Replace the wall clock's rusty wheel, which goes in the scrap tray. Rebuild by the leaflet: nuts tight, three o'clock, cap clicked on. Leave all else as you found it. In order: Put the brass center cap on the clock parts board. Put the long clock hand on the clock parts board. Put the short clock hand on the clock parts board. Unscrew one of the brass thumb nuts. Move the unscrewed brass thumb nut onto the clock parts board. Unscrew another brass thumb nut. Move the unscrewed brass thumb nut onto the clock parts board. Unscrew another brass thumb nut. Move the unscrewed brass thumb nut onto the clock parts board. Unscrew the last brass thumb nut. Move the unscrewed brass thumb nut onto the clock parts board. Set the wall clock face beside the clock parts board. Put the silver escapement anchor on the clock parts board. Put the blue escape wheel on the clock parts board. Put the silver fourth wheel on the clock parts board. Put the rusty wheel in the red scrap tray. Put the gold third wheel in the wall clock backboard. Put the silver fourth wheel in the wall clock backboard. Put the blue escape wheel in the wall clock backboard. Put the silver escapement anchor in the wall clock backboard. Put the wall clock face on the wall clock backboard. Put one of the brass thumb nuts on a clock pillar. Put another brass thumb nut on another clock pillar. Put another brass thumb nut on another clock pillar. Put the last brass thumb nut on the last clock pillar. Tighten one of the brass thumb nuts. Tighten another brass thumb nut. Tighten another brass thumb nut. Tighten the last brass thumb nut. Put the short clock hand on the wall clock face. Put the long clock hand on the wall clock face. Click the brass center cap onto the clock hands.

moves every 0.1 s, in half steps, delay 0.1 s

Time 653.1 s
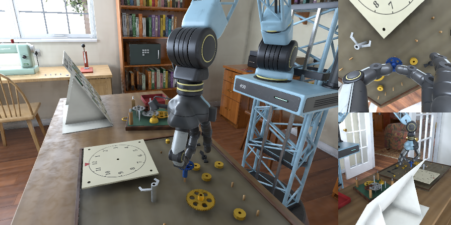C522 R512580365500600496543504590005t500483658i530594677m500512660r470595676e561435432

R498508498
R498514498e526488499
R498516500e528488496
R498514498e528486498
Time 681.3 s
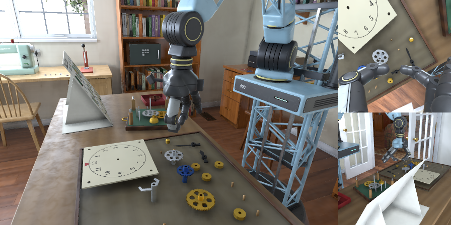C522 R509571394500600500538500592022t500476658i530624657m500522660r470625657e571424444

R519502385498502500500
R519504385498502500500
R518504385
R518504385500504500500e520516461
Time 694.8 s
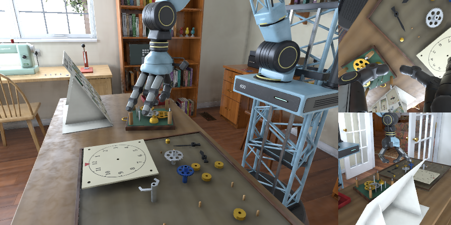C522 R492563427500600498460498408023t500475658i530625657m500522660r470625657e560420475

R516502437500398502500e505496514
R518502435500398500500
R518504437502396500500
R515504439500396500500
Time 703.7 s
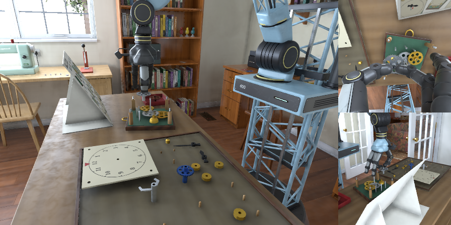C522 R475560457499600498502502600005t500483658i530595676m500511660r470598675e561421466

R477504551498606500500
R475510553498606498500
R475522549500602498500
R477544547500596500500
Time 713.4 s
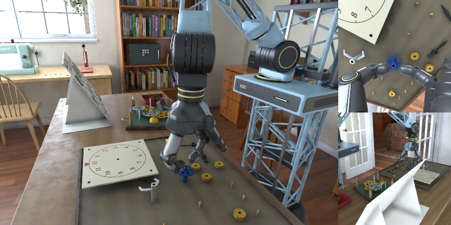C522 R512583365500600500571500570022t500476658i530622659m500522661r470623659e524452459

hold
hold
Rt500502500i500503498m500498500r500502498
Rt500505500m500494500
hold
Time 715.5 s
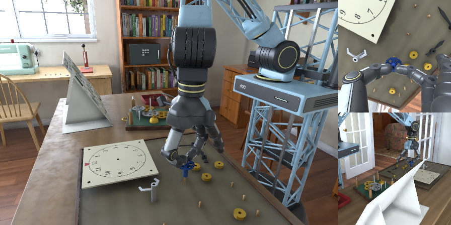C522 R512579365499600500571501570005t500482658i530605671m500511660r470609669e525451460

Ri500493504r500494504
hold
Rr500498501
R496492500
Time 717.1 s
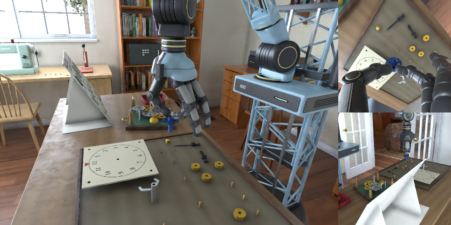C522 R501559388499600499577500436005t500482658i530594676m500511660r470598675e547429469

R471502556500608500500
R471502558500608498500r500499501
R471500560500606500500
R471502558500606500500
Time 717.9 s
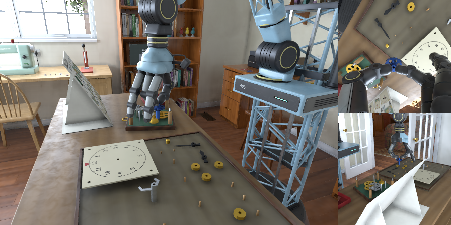C522 R490559412499600499440499420005t500482658i530594676m500511660r470595677e558422469

R471502558500608500500
R473502557500606500500
R473502559500606500500
R471504558498608500500
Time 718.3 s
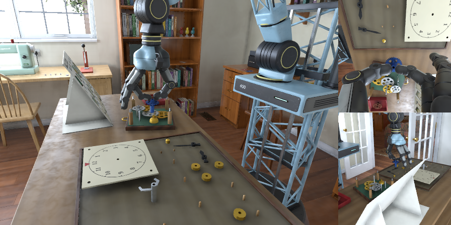C522 R485558424499600499402499483005t500482658i530594676m500511660r470595677e560421469

R471504558498608500500
R473502559500608500500
R471502558500606498500
R471502558500606500500
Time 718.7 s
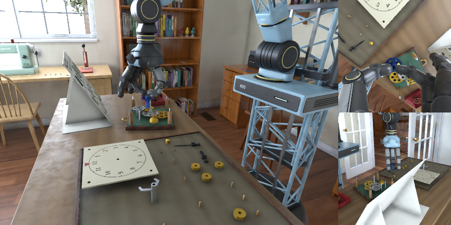C522 R480558436499600499417499556005t500482658i530594676m500511660r470595677e561420468

R471504558500606500500
R473502559500608500500
R471502558500608500500
R469504558500608500500
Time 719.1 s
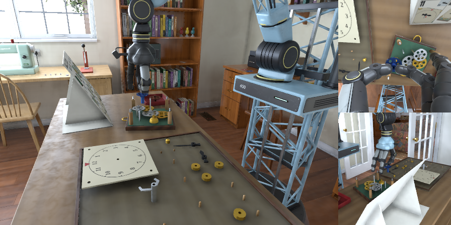C522 R474558448499600499478501597005t500482658i530594676m500511660r470595677e561421466

R471506556500606500500e512494505
R471518556500602500500
R473538555500596500500
R480550541500574500500
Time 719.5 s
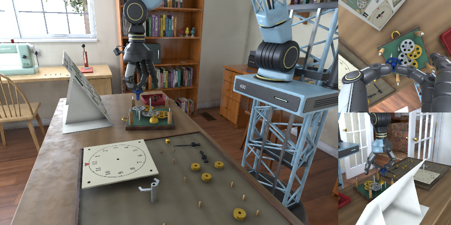C522 R469560460499600499549502587005t500482658i530594676m500511660r470595677e558423464

R489550521500542500500
R496534508500516500500
R496518500
hold
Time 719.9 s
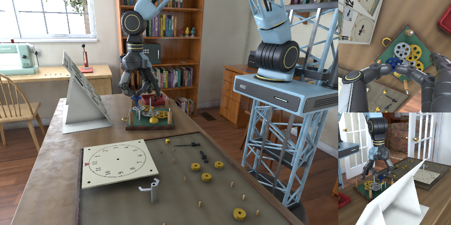C522 R467568464499600499571502570005t500482658i530594676m500511660r470595677e552427461

hold
R498502500
R498504500
R498508500
R498514500
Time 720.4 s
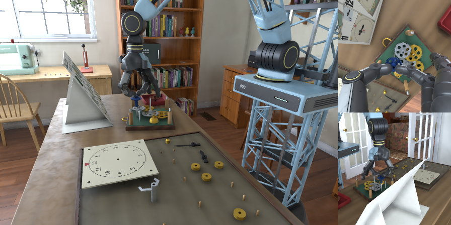C522 R467569464499600499571502571005t500482658i530594676m500511660r470595677e552428460

R498516500
R496514500
hold
hold
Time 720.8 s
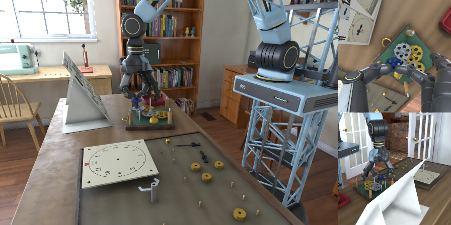C522 R467571464499600499571502571005t500482658i530594676m500511660r470595677e551428460

hold
R500514498500502504500
R500528498500502506500
R500538498
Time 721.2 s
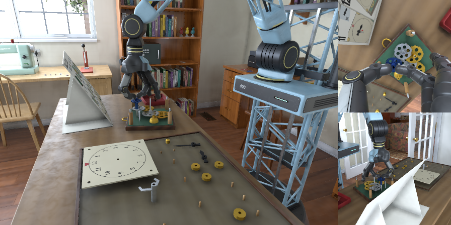C522 R467572464498600499571502570005t500482658i530594676m500511660r470595677e551428460

R498540500
R496538500
R498534500t500504498m500494498
R498522500t500501499m500498499
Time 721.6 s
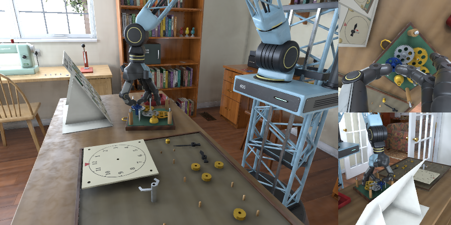C522 R467579464496600499571503570005t500482658i530594676m500511660r470595677e548431459

Rt500499500m500501500
hold
Rt500498500
Rt500498500i500506498m500503500r500505497
Rt500495500i500518491m500507500r500517491
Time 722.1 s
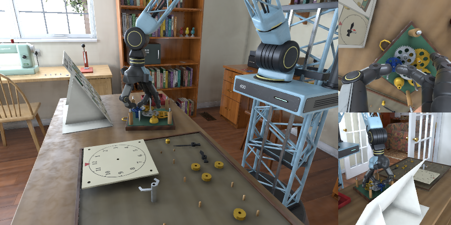C522 R467581464496600499571504570007t500482658i530594676m500512660r470595677e546432459

Rt500493500i500520489m500510500r500523486
Rt500495500i500518488r500521486
Rt500498500i500514489r500513489
Ri500510492r500508493
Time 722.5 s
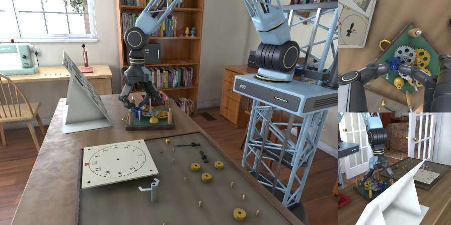C522 R467581464496600499571504570021t500476658i530613666m500520660r470616665e546432459

Ri500507495r500505496
Ri500504497
Rr500501499
hold
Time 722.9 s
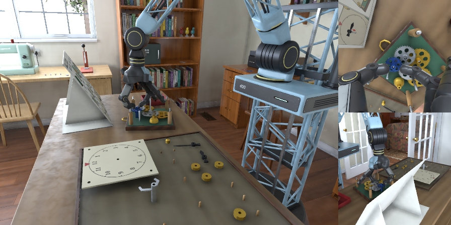C522 R467581464496600499571504570023t500476658i530624657m500522660r470625657e546432459

hold
R498486500
R498466498500498500500r500503497
R498436492500496500500r500503497
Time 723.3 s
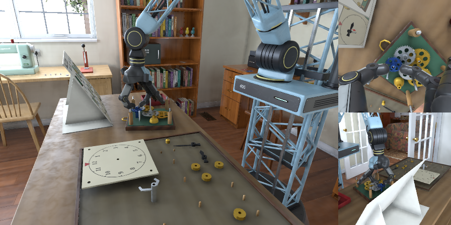C522 R467579464496600499571504570023t500476658i530625657m500522660r470620661e548430459

R501422482500490500500
R507428452502472500500r500503497
R512450423502452498500r500503497
R516478397504438498500r500506494
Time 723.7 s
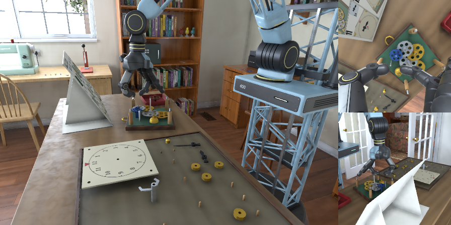C522 R468566460496600498565504576023t500476658i530625657m500522660r470618662e556425460

R518494391504434498500r500507494
R520502389502432500500
R520504391502432498500r500503497
R520504391502432498500r500503497
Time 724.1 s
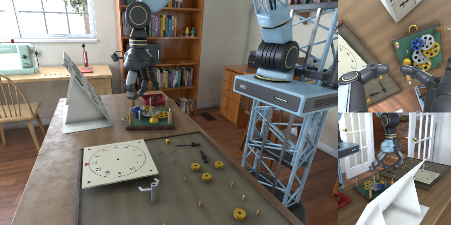C522 R472563439496600499525502597023t500476658i530625657m500522660r470622660e559424457

R520504389500432498500
R520504389500434500500r500505496
R520504389500434500500e514494495
R520502387500432498500
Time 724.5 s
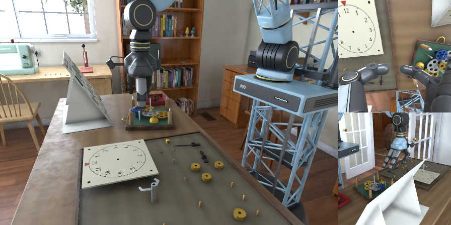C522 R477563417497600500478500597023t500476658i530625657m500522660r470622660e559426452

R518502391500432498500r500501499
R518504391500432498500
R520504389500434500500
R520504389500434500500
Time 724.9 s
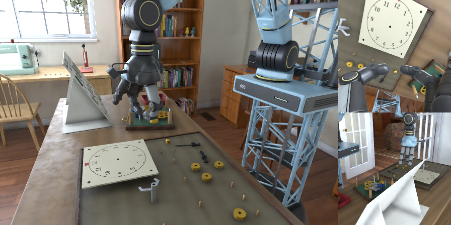C522 R482563395498600500435499576023t500476658i530625657m500522660r470625657e557430447

R520502389500434500500
R520504389500432498500
R518504389500432498500
R518506391500434498500
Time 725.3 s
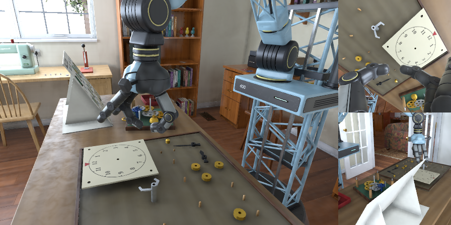C522 R486563373499600500407499538023t500476658i530625657m500522660r470625657e554435439

R520510393500436498500
R517534411498446500500
R510558432498460500500
R504564464498478500500
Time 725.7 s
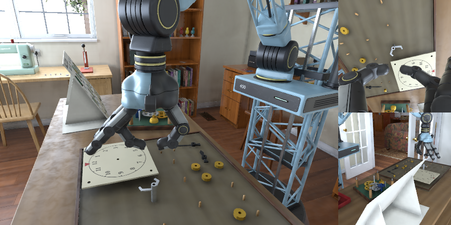C522 R491565352500600500400500494023t500476658i530625657m500522660r470625657e550444431

R499550484
R498528500
R498512502
hold
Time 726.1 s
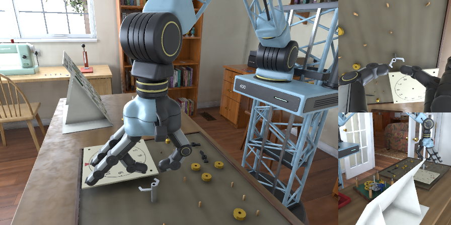C522 R492574348500600500401500484023t500476658i530625657m500522660r470625657e546449426

hold
R498516498500494500500
R496530498500490500500
R496540498500490498500e498496508
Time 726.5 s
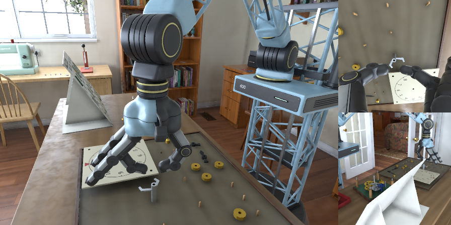C522 R492575348499600499401499483023t500476658i530625657m500522660r470625657e546449427

R496540498500492500500e498494508
R498538500
R498532498
R498520500
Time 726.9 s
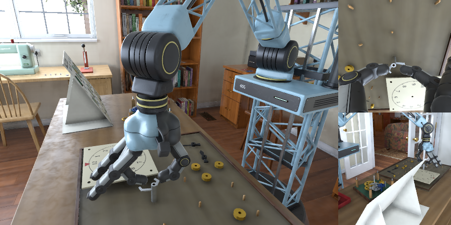C522 R491582347500600500403499477023t500476658i530625657m500522660r470625657e543453426

hold
hold
Rt500502500m500498500
Rt500505500m500495500
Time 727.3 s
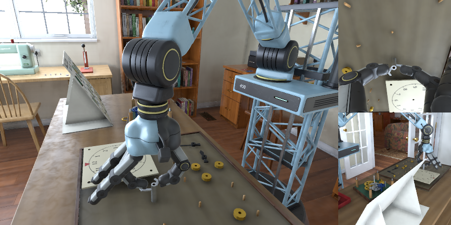C522 R491585347499600500403499477023t500476658i530625657m500522660r470625657e543454425

Rm500495500
Rt500504500m500495500
Rt500504500m500495500
Rm500495500
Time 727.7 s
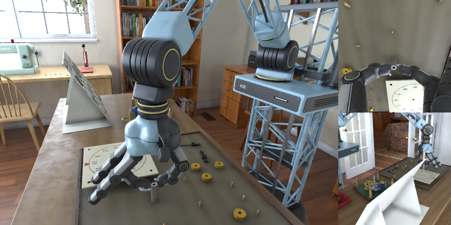C522 R491585347499600499403499477013t500480658i530625657m500517660r470625657e543454425

Rt500504500m500495500
Rt500504500m500495500
Rt500500499m500499499
Rt500501498i500498502m500496497r500498502
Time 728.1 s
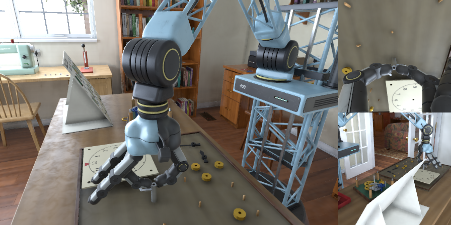C522 R491584347499600499403499477007t500483659i530625657m500513661r470625657e543454425

Rt500502497i500494505m500495496r500494505
Rt500502498i500493506m500496498r500493506
Rt500503498i500492506m500495498r500493506
Ri500492506r500492506
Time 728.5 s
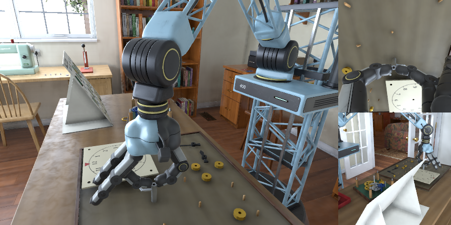C522 R491585347499600499403499477006t500483658i530620661m500512659r470620661e543454425

R498502498i500492506r500492506
R498492498i500492505r500492506
R498480498i500492505r500492505
R498472498t500504499i500492505m500495498
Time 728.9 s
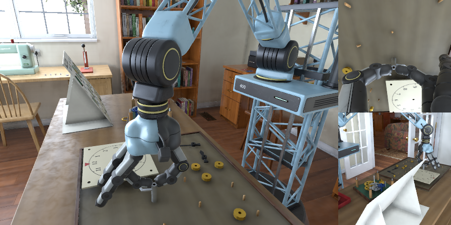C522 R491584347499600500403499477005t500483658i530611668m500512660r470612668e543453425

R496474500i500492505r500497502
R496486500t500504498i500492504r500496502
R498496500t500504498m500494497r500495502
Ri500496502r500497501
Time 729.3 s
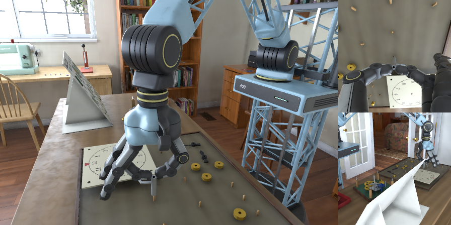C522 R491579348499600499403499477005t500483658i530601674m500512660r470606671e544451427

Ri500496502r500496502
Rr500494503
R496494498
R496478500
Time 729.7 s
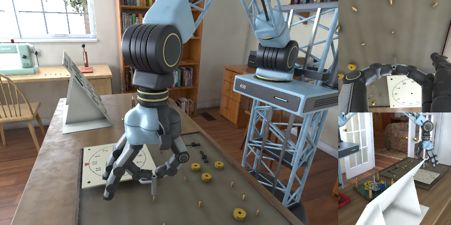C522 R492579347499600500403499477005t500483658i530596676m500512660r470598675e544451427

R496452508
R493430522500502498500
R490422541
R484434567502504500500
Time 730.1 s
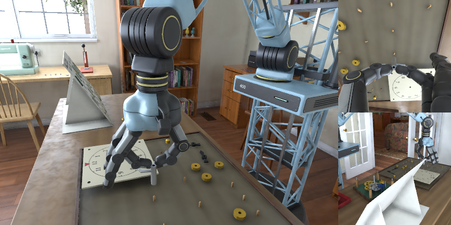C522 R491570349499600499403499478005t500483658i530595676m500512660r470596676e546446430

R479454589502506500500
R476476601502508500500
R476492607502508498500
R478502607502508498500
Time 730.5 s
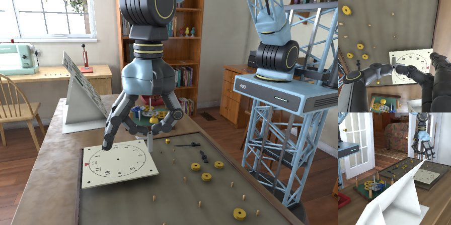C522 R488559366499600500402499481005t500483658i530595676m500512660r470596676e550437441

R476502607502508498500
R476502607502506500500
R476502607502506500500
R476502607502508500500
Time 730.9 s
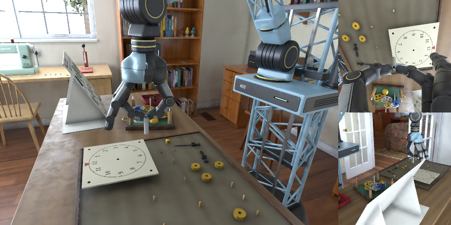C522 R483559387499600501401499487005t500483658i530595676m500512660r470596676e552430452

R476504609502508498500
R476504607502508498500
R476502607502508500500e527468562
R476502607502508500500e529470562
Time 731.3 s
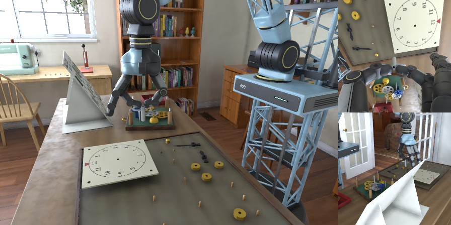C522 R479559409499600501400500492005t500483658i530595676m500512660r470596676e553426461

R476502609502506500500e531472556
R476504607502508500500
R476504607502508500500
R476504609502508500500
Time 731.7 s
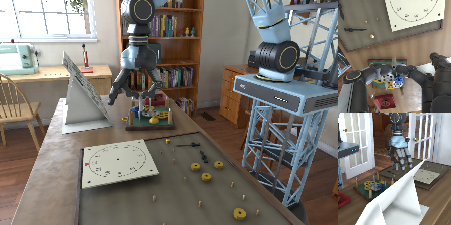C522 R475559431499600502400499497005t500483658i530595676m500512660r470596676e554424471

R478518599502506498500
R482540579500506498500
R487554551
R493550526
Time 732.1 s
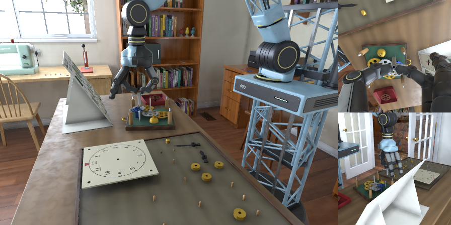C522 R471562451500600502400500502005t500483658i530595676m500512660r470596676e552424478

R498532506502500502500
R498516500
hold
hold
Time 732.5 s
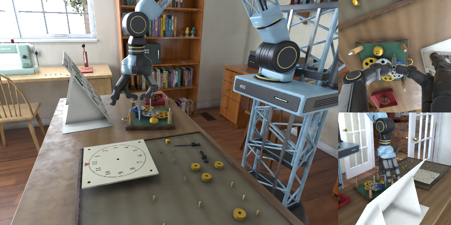C522 R470569454499600502400499502005t500483658i530595676m500512660r470596676e549426478

hold
R498508498
R498514498
R498516498
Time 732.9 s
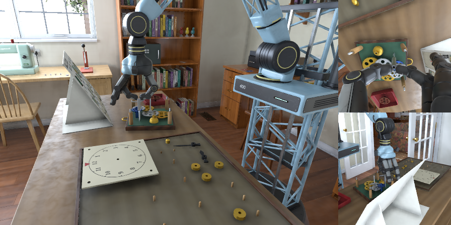C522 R470569454499600503400499502005t500483658i530595676m500512660r470596676e549426478

R498514498
hold
hold
hold
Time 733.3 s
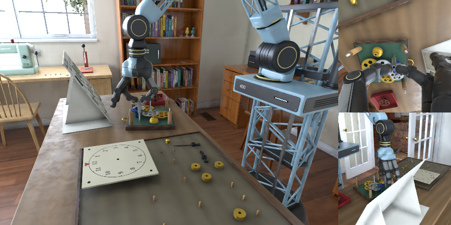C522 R470571454499600503400499502005t500483658i530595676m500512660r470596676e548427477

R498516500
R496528500
R496538498
R496540498
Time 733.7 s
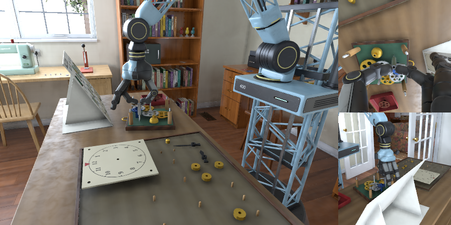C522 R470575454499600503400499502005t500483658i530595676m500512660r470596676e547428477

R498538498
R498534500t500503498m500495497r500499500
R498524500t500501499m500498499
Rt500499500m500501500r500501500
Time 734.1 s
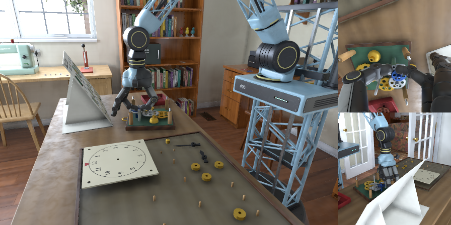C522 R470582454499600503400499502005t500483658i530595676m500512660r470595676e542431475

Rr500501500
Rt500499500m500502500
Rt500498500
Rt500496500m500504500
Rt500492500i500510495m500508500r500509495
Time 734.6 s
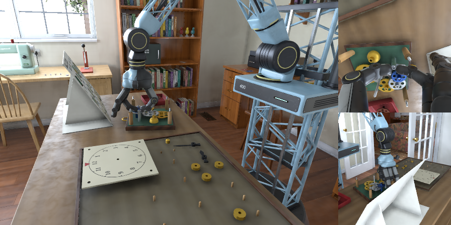C522 R470582454499600503400499502008t500482658i530595676m500513660r470596676e542431475

Ri500517491m500508500r500517490
Rt500496500i500517490r500518489
Rt500499500i500515490r500516489
Rt500501500i500512491r500513490
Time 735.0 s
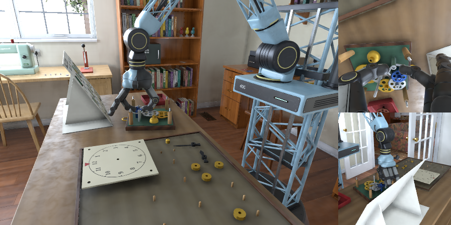C522 R470582454499600503400499502022t500475658i530609669m500521660r470610668e542431475

Ri500511491r500510492
Ri500507494
Ri500504496r500504497
hold
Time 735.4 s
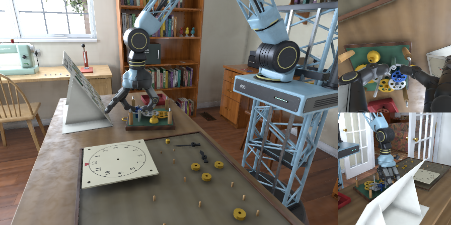C522 R470582454499600503400499502023t500476658i530622659m500522660r470623658e542431475

hold
R498488498i500501499
R498470498
R498444496
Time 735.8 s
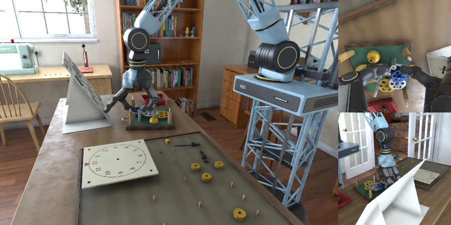C522 R470581454499600503400499502022t500476658i530624657m500522660r470625657e542431476

R499430490500500498500
R494428466498500498500
R491440441
R490466423498500500500
